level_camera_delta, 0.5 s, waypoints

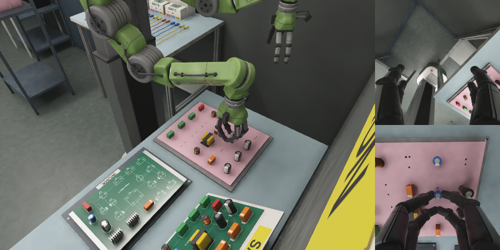R 126 645 581, 0 100 0, 78 0 -63, 9, tips 18 -11 145, 18 14 145, -18 4 145, -18 -5 145. L 329 490 881, 0 100 0, -5 0 -100, 126, tips 18 74 147, 18 -74 147, -18 -74 147, -18 74 147. Base. Camera 682, -2 71 70, 100 3 0

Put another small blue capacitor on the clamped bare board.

R440460452500447500491t500531480i500457469m500459465r500541466 L500500500500500500500 B500500500
